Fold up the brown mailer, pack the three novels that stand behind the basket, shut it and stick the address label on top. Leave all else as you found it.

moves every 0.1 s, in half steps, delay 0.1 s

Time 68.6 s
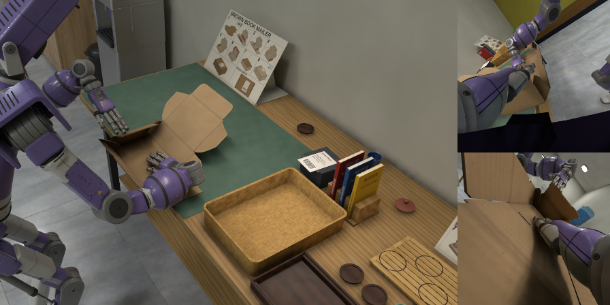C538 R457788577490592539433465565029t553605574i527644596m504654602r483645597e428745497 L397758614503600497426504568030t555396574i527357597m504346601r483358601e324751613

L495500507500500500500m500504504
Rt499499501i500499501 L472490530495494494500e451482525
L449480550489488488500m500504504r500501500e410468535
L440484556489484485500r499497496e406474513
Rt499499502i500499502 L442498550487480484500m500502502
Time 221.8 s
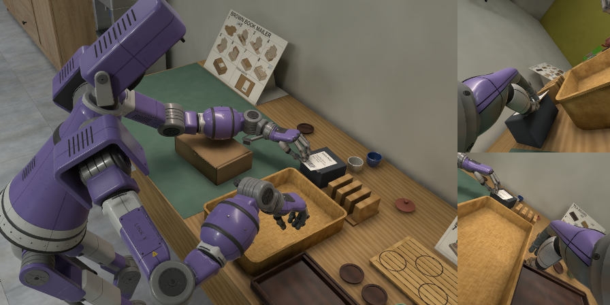C538 R551738478512599507584486552012t515533625i521560626m504561625r488561621e480713404 L575756573561570464440571536000t515458623i521445625m504444625r487446622e461730588

L503482503
L503476503
L505470504t502489496i500508497
L507468504
L507464504
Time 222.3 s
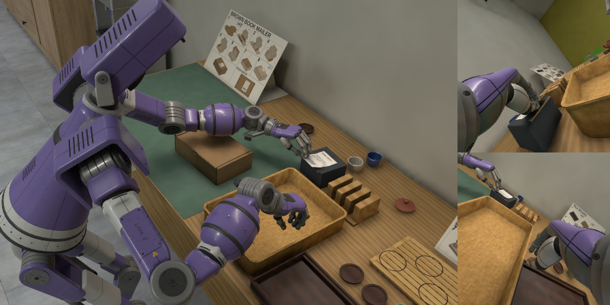C538 R551738478512599507584486552012t515533625i521560626m504561625r488561621e480713404 L576751573560571464439570536000t515458624i521446625m505447625r488449621e462729589

L507460504
L505454504
L503448503
L502444501
L500444500
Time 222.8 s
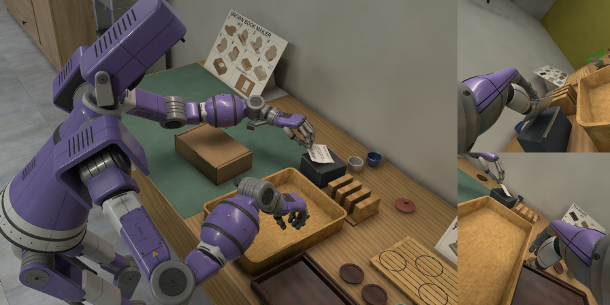C538 R551738478512599507584486552012t515533625i521560626m504561625r488561621e480713404 L577741574561571464439570536000t515458623i521446625m505447625r488450621e462725593

L491458502
R499500504500498500500 L478478504499498498500
R483498537505488497500 L449494510499496498500
R466494573507478496500 L418498515499494498500e412528557
R452492596510470495500 L396500519497494495500e390526567
